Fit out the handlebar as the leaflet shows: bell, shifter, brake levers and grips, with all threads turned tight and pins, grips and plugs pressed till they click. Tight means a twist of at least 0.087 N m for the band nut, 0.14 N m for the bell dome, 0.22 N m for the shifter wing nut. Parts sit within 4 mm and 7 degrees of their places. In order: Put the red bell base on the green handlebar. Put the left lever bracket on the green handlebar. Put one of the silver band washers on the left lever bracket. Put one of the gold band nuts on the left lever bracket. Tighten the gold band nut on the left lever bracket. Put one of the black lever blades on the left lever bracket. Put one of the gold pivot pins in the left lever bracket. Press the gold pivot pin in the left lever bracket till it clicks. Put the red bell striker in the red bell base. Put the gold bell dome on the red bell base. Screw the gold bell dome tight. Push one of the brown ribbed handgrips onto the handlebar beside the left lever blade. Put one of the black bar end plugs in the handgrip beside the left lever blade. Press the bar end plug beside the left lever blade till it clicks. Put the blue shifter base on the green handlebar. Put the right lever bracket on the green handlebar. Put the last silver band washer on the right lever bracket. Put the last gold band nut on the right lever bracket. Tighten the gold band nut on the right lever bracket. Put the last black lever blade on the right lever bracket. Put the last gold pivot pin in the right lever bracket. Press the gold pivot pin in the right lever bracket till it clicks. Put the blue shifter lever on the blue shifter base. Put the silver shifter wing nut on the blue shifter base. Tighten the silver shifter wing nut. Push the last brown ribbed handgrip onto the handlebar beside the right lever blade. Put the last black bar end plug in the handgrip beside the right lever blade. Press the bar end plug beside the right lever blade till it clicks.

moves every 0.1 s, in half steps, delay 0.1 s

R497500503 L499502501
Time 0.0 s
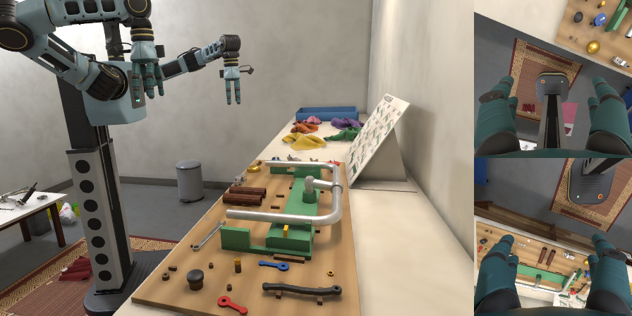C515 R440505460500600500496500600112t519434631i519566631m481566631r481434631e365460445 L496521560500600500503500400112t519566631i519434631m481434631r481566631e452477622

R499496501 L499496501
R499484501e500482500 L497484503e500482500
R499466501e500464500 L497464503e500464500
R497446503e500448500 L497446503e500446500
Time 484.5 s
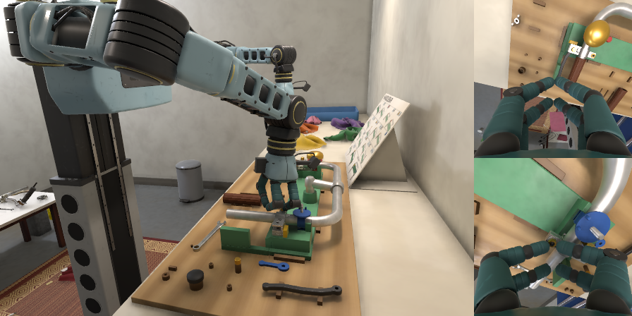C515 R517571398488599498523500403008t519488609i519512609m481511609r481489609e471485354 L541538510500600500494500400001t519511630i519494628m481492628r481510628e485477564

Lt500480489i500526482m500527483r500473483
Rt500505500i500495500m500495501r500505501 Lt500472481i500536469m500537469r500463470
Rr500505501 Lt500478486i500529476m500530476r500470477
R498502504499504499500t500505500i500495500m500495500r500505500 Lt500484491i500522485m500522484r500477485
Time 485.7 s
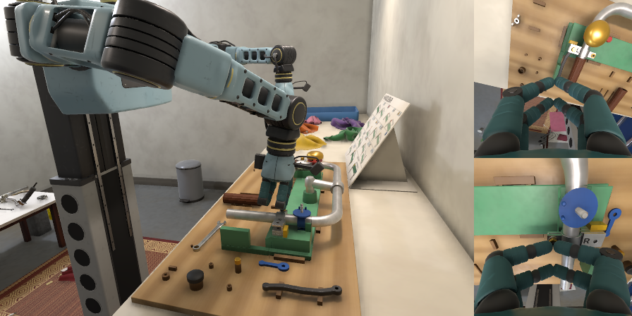C515 R517571401489599505458500409000t519492609i519508609m481506608r481495608e471487353 L541538510500600500494500400000t519508628i519496627m481495627r481507627e485477564

R516502518500658500500 Lt500479486i500528477m500529476r500470477
R521502514500660500500 Lt500485491i500521485m500522484r500478485
R522502509500660500500 Lt500491496i500512492m500514492r500486492
R520502504500646500500 Lt500497499i500504498m500505497r500495497
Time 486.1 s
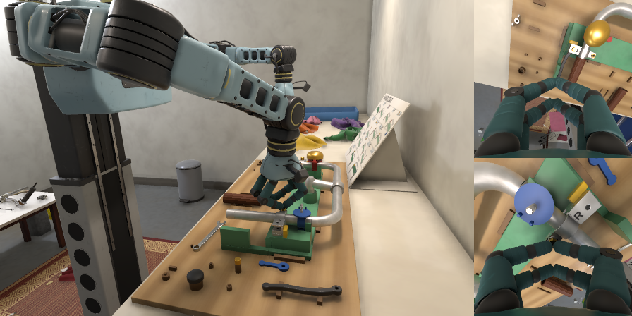C515 R520571404497599511404500473000t519492609i519508610m481506608r481495608e470487352 L541538510500600500494500400000t519507628i519498626m481496627r481506627e485477564

R514502501500602500500 Lt500504502i500494502m500495502r500505502
R508502500500556500500 Lt500504502i500494503m500495502r500505502
R501502501 Li500495502
Lt500493497i500509496m500510496r500490496
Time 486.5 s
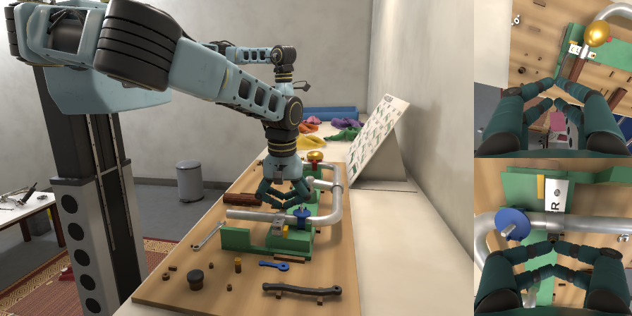C515 R523571404503599512404500527000t519492609i519508610m481506608r481495608e469487351 L541538510500600500494500400002t519511630i519493628m481492628r481510628e485477564

Lt500480488i500527482m500527482r500473482
Lt500472481i500537469m500536469r500463469
Rt500504497i500494495m500496497r500504497 Lt500479487i500529478m500529477r500470478
R499502501500498500500t500501499i500499499m500499499r500501499 Lt500486492i500521486m500521486r500478486
R497502503500486500500t500498500i500502500m500502500r500498500 Lt500492496i500513492m500513492r500487492
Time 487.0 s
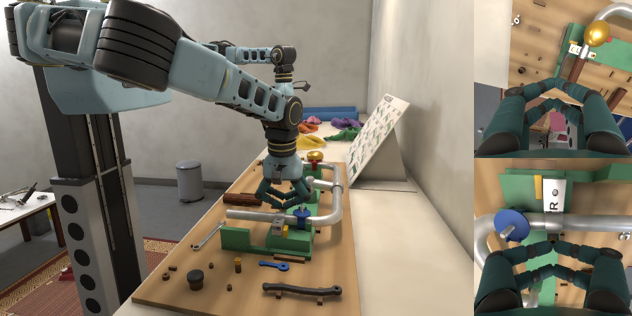C515 R523571404503599512404500528000t519492609i519508610m481506608r481494608e469487351 L541538510500600500494500400000t519507628i519497626m481496627r481506627e485477564

R491502502500452500500t500496500i500504500m500504500r500496500 Lt500498499i500504498m500504498r500496498
R487502504499416499500 Lt500504502i500494502m500495502r500505502
R480500502496382498500i500502500r500497500
R477500499494360497500m500502501e503488500 Li500496502
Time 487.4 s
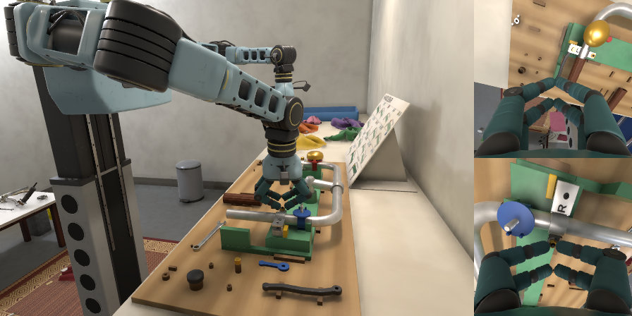C515 R521571404500599512400500500007t519488609i519512610m481510608r481491608e469487352 L541538510500600500494500400000t519510629i519495627m481493628r481508628e485477564

R476502495494348497500r500498501 Lt500493497i500510496m500510496r500490496
R479502489494344500500 Lt500480489i500527483m500527483r500473483
R484500485496342501500 Lt500473482i500536470m500536470r500463470
R488500481498340504500 Lt500478486i500529476m500530476r500470476
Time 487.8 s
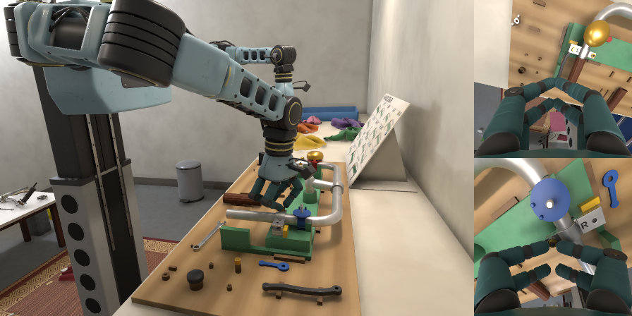C515 R518571402494600506431500427008t519488609i519512610m481511609r481489609e470486353 L541538510500600500494500400000t519507628i519497626m481496627r481506627e485477564

R491500478501340507500 Lt500484491i500522484m500522484r500477484
R495500480502356509500 Lt500490495i500513491m500514491r500486491
R499500487501398507500 Lt500497499i500504497m500506497r500495497
R500500494 Lt500503502i500495502m500496502r500504502
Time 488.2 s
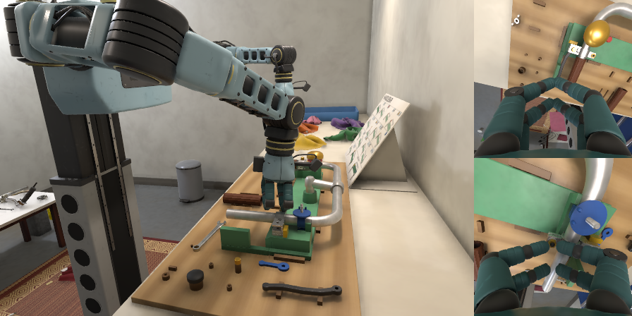C515 R516571399489599499507499400008t519488609i519512610m481511609r481489609e471485354 L541538510500600500494500400000t519507628i519497626m481496627r481506627e485477564

Lt500504502i500495502m500495502r500504502
Li500496502
Lt500493497i500510496m500510495r500490495
Lt500480489i500527483m500527482r500473483
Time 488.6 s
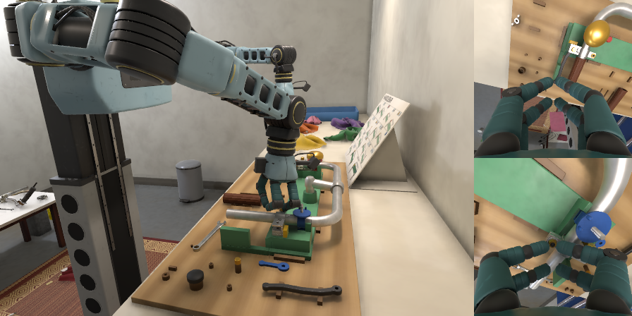C515 R517571398488599497523500403008t519488609i519512610m481511609r481489609e472485355 L541538510500600500494500400002t519511630i519493628m481492629r481510629e485477564

Lt500473481i500536469m500536469r500464470
Rt500504499i500496499m500497500r500503500 Lt500478486i500530476m500530476r500470477
Rt500505499i500495499m500495500r500505500 Lt500484491i500522484m500522484r500478484
R498502504500502500500t500505500i500495500 Lt500491495i500514491m500514491r500486491
R498502504500506500500t500505500i500495500m500495500r500505500 Lt500497499i500505497m500505497r500495497
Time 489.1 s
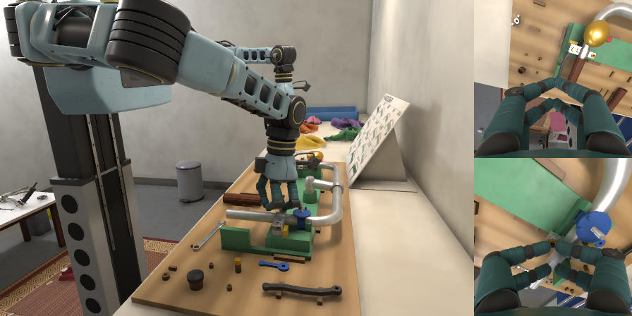C515 R517571398488599497523500403002t519491609i519509609m481509609r481491609e472485355 L541538510500600500494500400000t519507628i519497626m481496627r481506627e485477564

R498502504500510500500t500501499i500498498m500499499r500501499 Lt500503502i500495502m500495502r500505502
R498502507500534500500t500502496i500495495m500497496r500504496 Lt500504502i500495502m500495502r500505502
R498502513500566500500t500504495i500492492m500494494r500506494 Lt500503501
R501502518500602500500i500492494e493500490 Lt500492496i500511494m500511494r500489494
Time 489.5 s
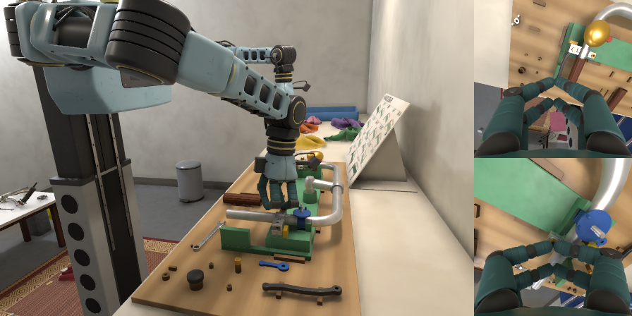C515 R517571398488599498517500401000t519492609i519508609m481507608r481493609e472485355 L541538510500600500494500400000t519510630i519494628m481492628r481509628e485477564

R502502523500630500500t500505497r500506496e491502487 Lt500479488i500528481m500528481r500472481
R507500523500646500500 Lt500473482i500535470m500536470r500464470
R512500522500656500500 Lt500479487i500528478m500529478r500471479
R516502521500658500500 Lt500485492i500520486m500521486r500478487
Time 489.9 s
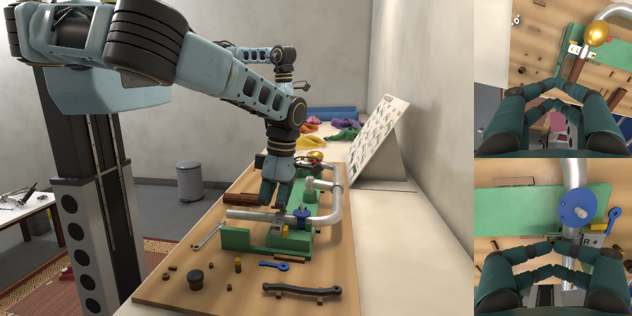C515 R517571401489599505456500410000t519492609i519508609m481506607r481494607e471486354 L541538510500600500494500400000t519507628i519498626m481496626r481506626e485477564

R519502515500660500500 Lt500492496i500512493m500513493r500487493
R522502509500660500500 Lt500498499i500503498m500504498r500496498
R524500505500656500500 Lt500504502i500494503m500495503r500505503
R518502502500620500500 Lm500495502r500505502
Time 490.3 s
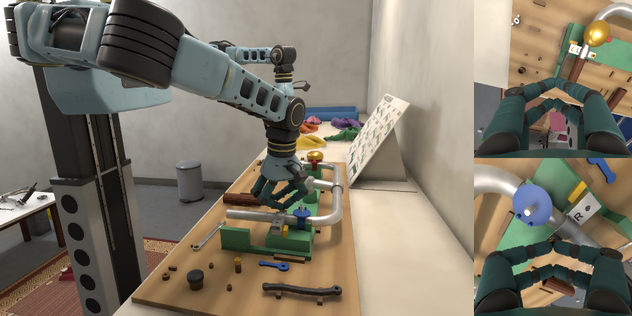C515 R520571404497599512403500476000t519492609i519508609m481506607r481494607e470486352 L541538510500600500494500400000t519508628i519497626m481495627r481507627e485477564

R510502502500574500500 Li500495502
Lt500491496i500511494m500512494r500488494
Lt500479488i500528481m500529481r500471481
Lt500474481i500535469m500536469r500463470
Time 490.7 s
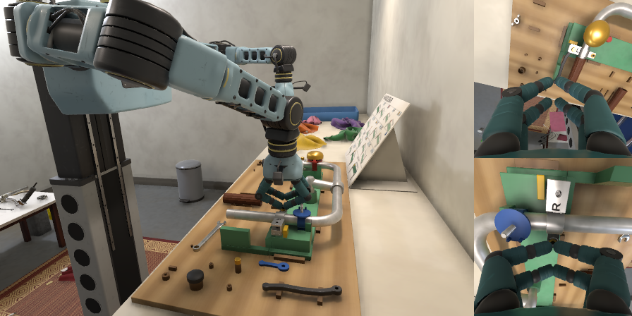C515 R523571404503599512404500527000t519492609i519508609m481506607r481494607e469487352 L541538510500600500494500400000t519509629i519494627m481493628r481509628e485477564

Lt500480487i500528478m500529477r500470478
Rt500504497i500493495m500495497r500505497 Lt500486492i500520486m500522485r500478486
R500500503500498500500t500502499i500497498m500498499r500502499 Lt500492496i500512493m500514492r500486492
R499500501500494500500t500499500i500501500m500501500r500499500 Lt500499500i500503499m500505498r500495498
R494500503500466500500t500497500i500503500m500503500r500497500 Lt500505502i500494503m500495502r500505502
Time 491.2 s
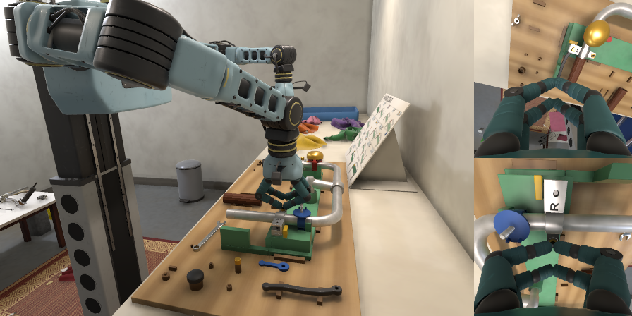C515 R523571404503599512404500529000t519492609i519508609m481506608r481494608e469487351 L541538510500600500494500400000t519507628i519497626m481496627r481506627e485477564

R487502504500430500500 Lt500504502
R481502503497394500500m500503500r500497500e499496499
R479502500494368497500e501492501 Lt500491496i500511494m500512494r500488494
R478502496493352495500m500502501r500498501e504486502 Lt500479488i500528481m500528481r500471481
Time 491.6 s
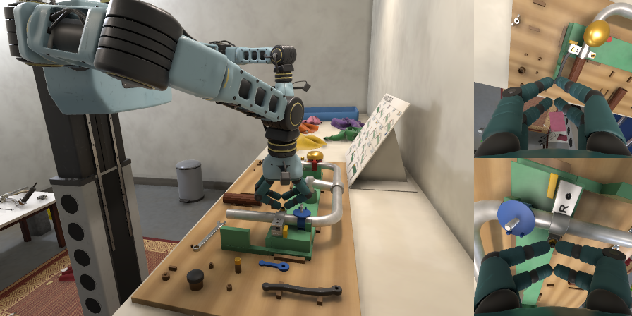C515 R521571404500599512400500499006t519489609i519511609m481509608r481491608e469487352 L541538510500600500494500400003t519512630i519492628m481492629r481510629e485477564

R479502492494344497500r500498501 Lt500473481i500536469m500535469r500464470
R479502486494342500500m500501501 Lt500479487i500528478m500529477r500471478
R484500482497340503500 Lt500485492i500521486m500521485r500479485
R490500480500340506500 Lt500491496i500512492m500513492r500487492
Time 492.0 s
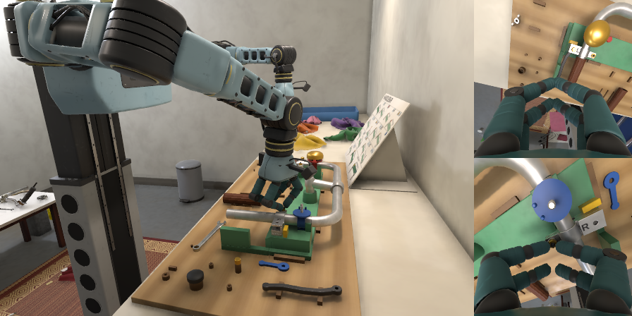C515 R518571402494600506433500426006t519489609i519511609m481511608r481489609e471485353 L541538510500600500494500400000t519507628i519498626m481496627r481506627e485477564

R494500478502344509500 Lt500498499i500504498m500504498r500496498
R498500483502380509500 Lt500504502i500494503m500495502r500505502
R499500493503428506500 Lm500495502r500505502
hold
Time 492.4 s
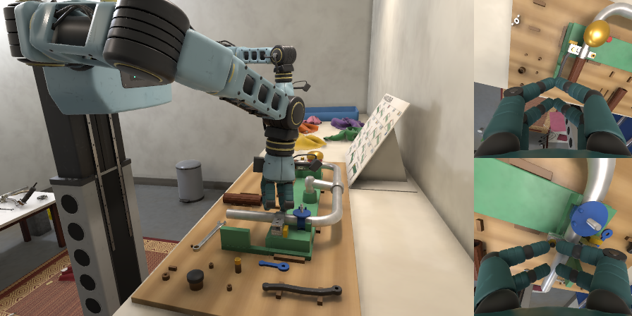C515 R516571399489599499509500400006t519489609i519511609m481511609r481489609e471484354 L541538510500600500494500400000t519509629i519496627m481494627r481508627e485477564

R499500501500488500500 Lt500491496i500511494m500511494r500488494
Lt500479488i500528480m500528481r500471481
Lt500474482i500535469m500536470r500464470
Lt500480487i500528477m500529477r500471478
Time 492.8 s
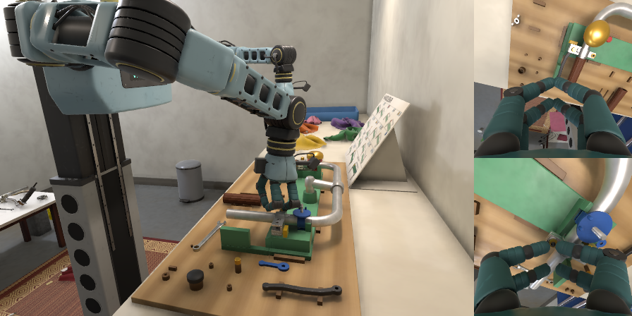C515 R517571398488599497523500403006t519489609i519511609m481511609r481489609e472484355 L541538510500600500494500400000t519507628i519496626m481495627r481506627e485477564

Lt500486492i500521486m500522486r500479486
Rt500505500i500495500m500495500r500505500 Lt500493496i500512492m500513492r500487492
R500502503500502500500 Lt500499500i500503498m500504498r500496498
R500502503500504500500t500505500i500495500m500495500r500505500 Lt500505503i500494503m500495503r500505503
R500502503500508500500t500500499i500499499m500500499r500501499 Lt500504502
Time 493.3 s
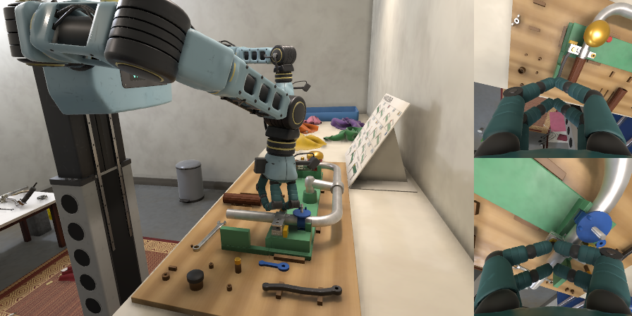C515 R517571398488599497523500403000t519492610i519508610m481507609r481492609e472484355 L541538510500600500494500400000t519508628i519496626m481495627r481507627e485477564

R498502504500524500500t500502497i500496496m500498497r500503497
R498502510500554500500t500504496i500493494m500495495r500505495 Lt500490495i500513493m500513493r500487493
R499500517499588501500t500505496i500492494m500493495r500506495 Lt500478487i500530479m500530478r500470479
R502500523499620501500m500494496 Lt500474482i500535470m500535469r500465470
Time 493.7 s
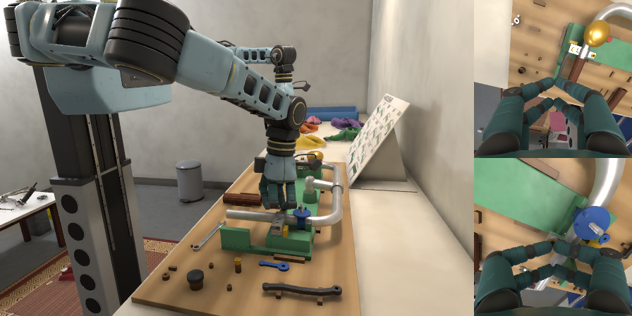C515 R517571399488599500506500400000t519492609i519508609m481506607r481494607e471485354 L541538510500600500494500400000t519507628i519496626m481495627r481506627e485477564

R506502524500640500500e492500488 Lt500481488i500527479m500528478r500472478
R510502523499652499500e489500485 Lt500487492i500519486m500520486r500480486
R515502522500656500500e489500485 Lt500493497i500511493m500512493r500488493
R518502516500658500500 Lt500499500i500502499m500503498r500497498
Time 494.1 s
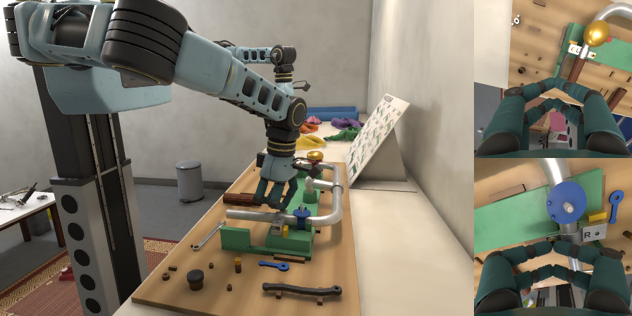C515 R518571402491599508436500423000t519492609i519508609m481505607r481494607e471485354 L541538510500600500494500400000t519507628i519497626m481496627r481506627e485477564

R522502512500660500500 Lt500505502i500494503m500494502r500505502
R522502507500660500500 Lt500504502m500495502r500505502
R521502502500638500500
R513502502500592500500 Lt500490496i500513493m500513493r500487493
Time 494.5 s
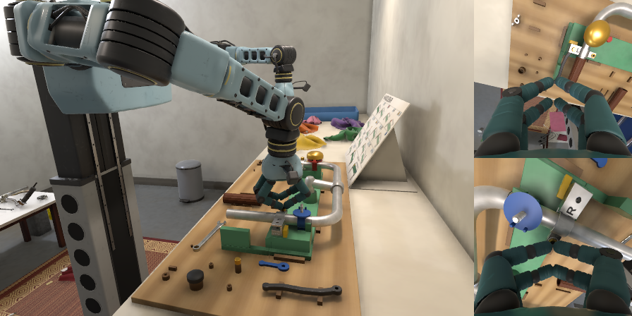C515 R521571404500599512400500499000t519492609i519508609m481505607r481494607e470485352 L541538510500600500494500400003t519511630i519493628m481491628r481510628e485477564

R506502500 Lt500478487i500530479m500530480r500470480
Lt500474482i500535470m500535471r500464471
Lt500480487i500527479m500527479r500472479
Lt500487492i500519486m500520486r500480486
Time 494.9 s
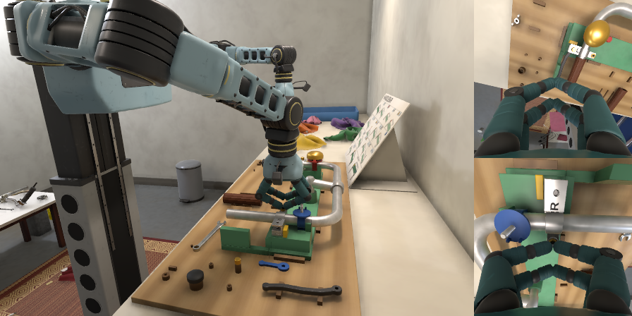C515 R523571404503599512404500528000t519492609i519508609m481505607r481494607e470485352 L541538510500600500494500400000t519507628i519498626m481496626r481506626e485477564

Lt500493496i500511493m500511493r500488493
Rt500503498i500495497m500497498r500503498 Lt500499500i500502499m500502499r500497499
R499502501500498500500t500501500i500499500m500499500r500501500 Lt500504503i500493503m500494503r500505503
R497502503500480500500t500498500i500502500m500502500r500498500 Lt500504502i500494503
R490502504500446500500t500497500i500503500m500503500r500497500
R484502504499408499500 Lt500490495i500513493m500514493r500487493
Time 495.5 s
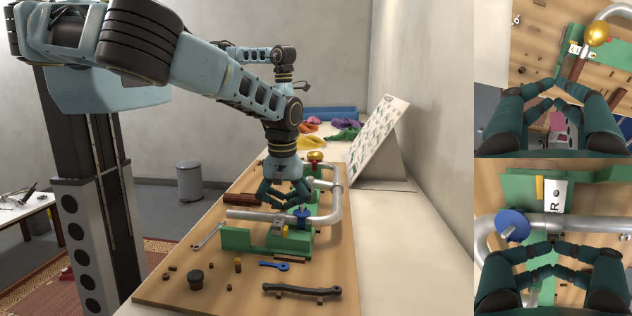C515 R523571404503599512403500526001t519491609i519508609m481507608r481493608e470485352 L541538510500600500494500400002t519511630i519493628m481492628r481509629e485477564

R480500502496376498500i500502500m500502500r500498500 Lt500478487i500530479m500530479r500470479
R477500499494356497500m500502501r500498501 Lt500473482i500536470m500535469r500465470
R478502493493346498500m500502501r500498501 Lt500480488i500528479m500528478r500472478
R478502488494342500500m500502501e504488502 Lt500486492i500520486m500520486r500480486
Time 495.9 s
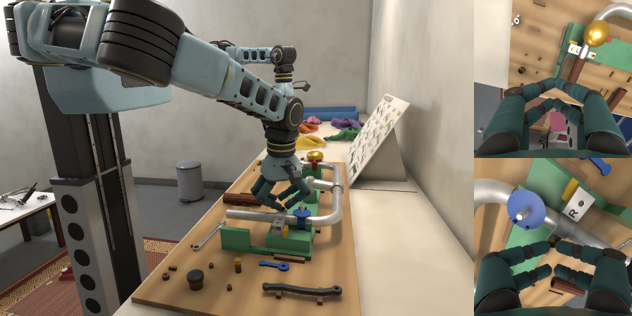C515 R520571404497599510405501468006t519489609i519511609m481509608r481490608e470486352 L541538510500600500494500400000t519507628i519498626m481496626r481506627e485477564

R482502484497342503500 Lt500492496i500512493m500511493r500488493
R487500480498342504500 Lt500498500i500503499m500503499r500497499
R492498480501342507500 Lt500504503i500494503m500494503r500505503
R497498481502362509500
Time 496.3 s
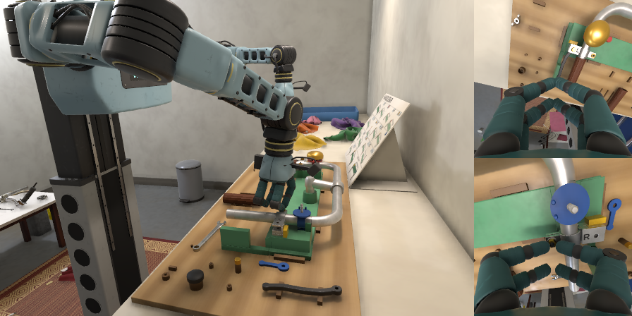C515 R517571401492600502462499407007t519489609i519511609m481511608r481489609e471484354 L541538510500600500494500400000t519508628i519497626m481495627r481507627e485477564

R499500490503408506500 Lt500502501
R499500496501452504500 Lt500490495i500513493m500514493r500487493
Lt500478487i500529479m500530479r500470479
Lt500474481i500535469m500535469r500465469
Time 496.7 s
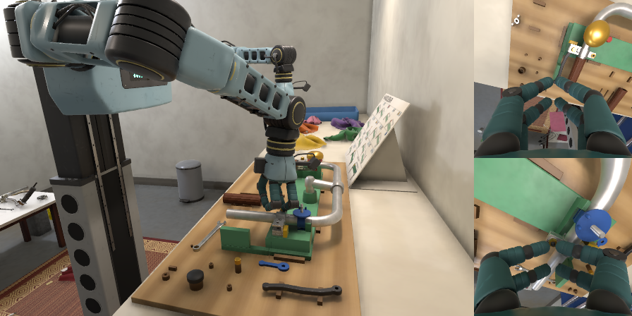C515 R517571398488599497521500402007t519489609i519511609m481511609r481489609e472484355 L541538510500600500494500400000t519509629i519495627m481493628r481508628e485477564

Lt500480487i500527478m500528478r500472478
Lt500487492i500519486m500520486r500480486
Lt500493496i500511493m500512493r500488493
Rt500505501i500495500m500496501r500505501 Lt500499500i500502499m500503499r500497499
Lt500504502i500494503m500494502r500505502
R500502503500502500500t500505500i500495500m500495500r500505500 Lt500504502i500494503m500495502r500505502
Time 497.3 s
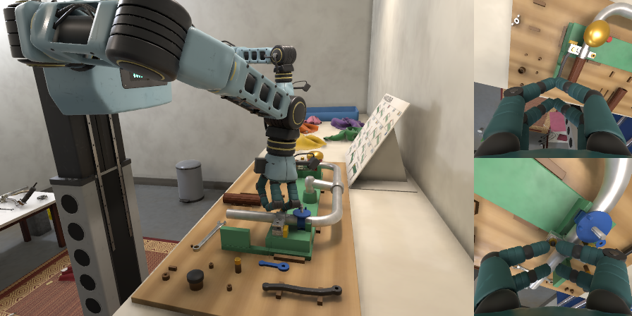C515 R516571398488599497524500403005t519490609i519510609m481510609r481490609e472484355 L541538510500600500494500400000t519508628i519497626m481495627r481507627e485477564

R500502503500506500500t500501499i500499499m500499499r500501499
R498502504500516500500t500503497i500496496m500497497r500503497 Lt500488494i500516491m500516491r500483491
R498502510500546500500t500504496i500494495m500496496r500504496 Lt500476486i500532477m500532477r500467477
R499502514500578500500m500495496r500505496 Lt500474482i500534470m500534470r500465470
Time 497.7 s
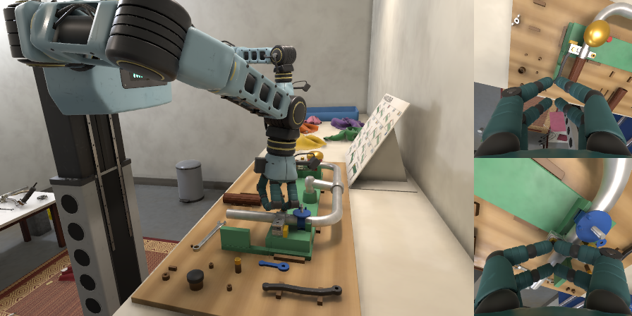C515 R517571398488599497521500402000t519492610i519509610m481507609r481493609e472484355 L541538510500600500494500400000t519509629i519495627m481494627r481508628e485477564

R502502520500612500500t500505496i500492494m500495496r500505496 Lt500482488i500525480m500526480r500474480
R505502523499636499500m500494496r500506496 Lt500488493i500517488m500518488r500481488
R509502524499650499500t500506496i500491494e491500487 Lt500494497i500509494m500510494r500490494
R513502520500656500500 Lt500500501i500500501m500501500r500499500
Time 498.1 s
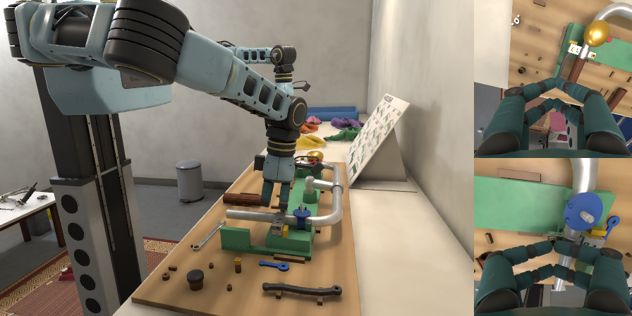C515 R517571401489599504469500405000t519492609i519508609m481506607r481495608e471485354 L541538510500600500494500400000t519507628i519498625m481496626r481506627e485477564

R518502516500658500500 Lt500504503i500494503m500495503r500506503
R519502512500660500500 Lt500504502r500505502
R522502507500660500500 Lt500502501
R521502502500648500500 Lt500488493i500516490m500516490r500483490
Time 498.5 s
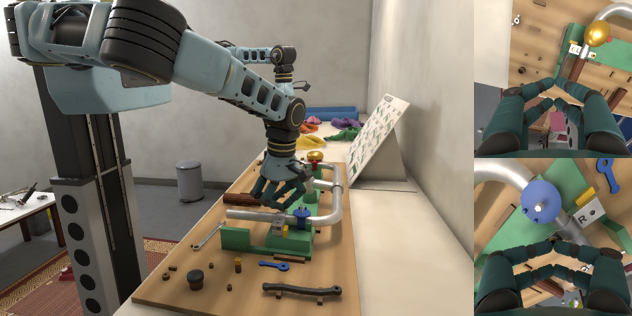C515 R520571404495599511408500461000t519492609i519508610m481506607r481495608e471485353 L541538510500600500494500400002t519511630i519493628m481492628r481510629e485477564

R514502501500606500500 Lt500476485i500532476m500532476r500467476
R507502499500560500500 Lt500474482i500534471m500534470r500465471
Lt500482489i500525481m500526480r500474481
R499502501 Lt500488494i500517489m500518488r500482489
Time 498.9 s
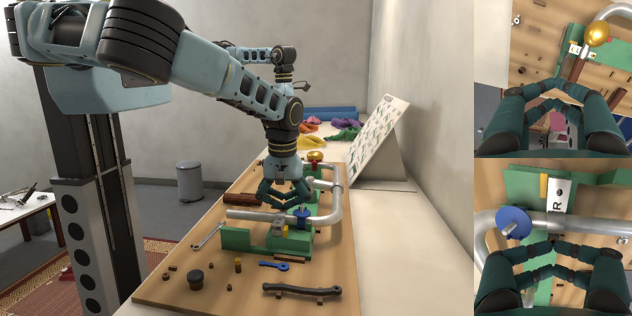C515 R523571404503599512403500525000t519492610i519508610m481506607r481495608e470485352 L541538510500600500494500400000t519507627i519498625m481496626r481506626e485477564

Lt500494498i500509495m500510495r500490495
Lt500500501i500500501m500501500r500499500
Lt500504502i500494503m500494503r500506503
Rt500504497i500493495m500496497r500504497 Lm500495502r500505502
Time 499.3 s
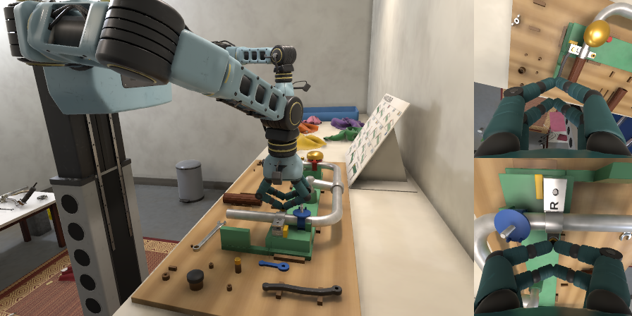C515 R523571404503599512404500528000t519492610i519508610m481506607r481495608e470485352 L541538510500600500494500400000t519509629i519496627m481494627r481507627e485477564

R499502501500498500500t500501499i500498499m500499499r500501499
R496502501500488500500t500499500i500501500m500501500r500499500 Lt500488494i500516491m500517491r500483491
R491502502500456500500t500496500i500504500m500503500r500497500 Lt500476485i500532476m500533476r500467476
R486502502500418500500m500503500r500497500 Lt500475482i500534470m500535470r500465471
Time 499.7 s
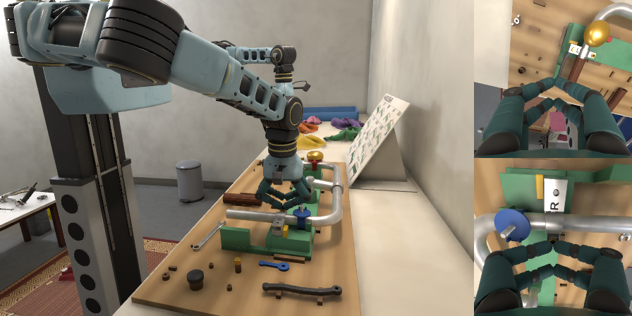C515 R523571404503599512403500525001t519491609i519509610m481507608r481493608e470485352 L541538510500600500494500400000t519507628i519496626m481495627r481506627e485477564

R480502502496384498500e499498499 Lt500482488i500526480m500526479r500473480
R477502499494362497500i500501500m500502501r500497501e500494500 Lt500488493i500518488m500518487r500481488
R476502495494350497500m500502501e504490502 Lt500494497i500509494m500510494r500490494
R478502491494344500500 Lt500500501i500501500m500501500r500499500
